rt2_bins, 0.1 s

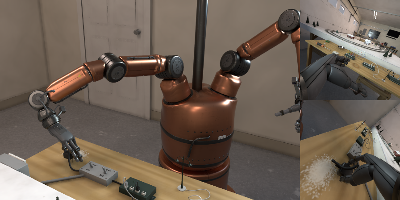R 347 -639 798, -4 4 -100, 75 66 -1, 56, tips 13 19 106, 21 62 105, 3 114 97, -15 118 86. L 524 113 935, 5 -94 -35, -100 -4 -3, 81, tips 13 10 103, 18 -89 104, 3 -89 105, -11 -90 102. Camera 1307 -566 1358, -91 22 -36, 23 97 0

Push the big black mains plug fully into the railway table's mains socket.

0 130 123 132 123 123 127 125 128 128 128 128 128 128 128 128 128 128 128 128 128 128 128 128 128 128 0 128 128 128 128 128 128 128 128 128 128 128 128
